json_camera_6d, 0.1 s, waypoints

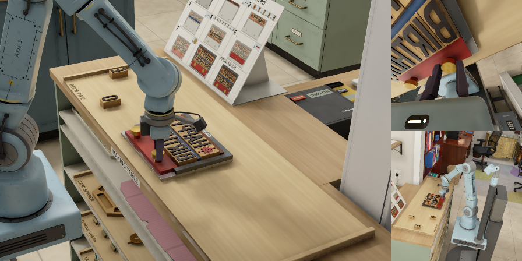R -84 53 1497, -3 86 51, 15 50 -85, 28. Camera 860, 3 -86 -51
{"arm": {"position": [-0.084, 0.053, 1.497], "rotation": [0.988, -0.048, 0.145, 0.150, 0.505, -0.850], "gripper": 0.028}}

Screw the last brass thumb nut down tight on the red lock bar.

{"arm": {"position": [-0.083, 0.054, 1.497], "rotation": [0.988, -0.048, 0.144, 0.148, 0.504, -0.851], "gripper": 0.045}}
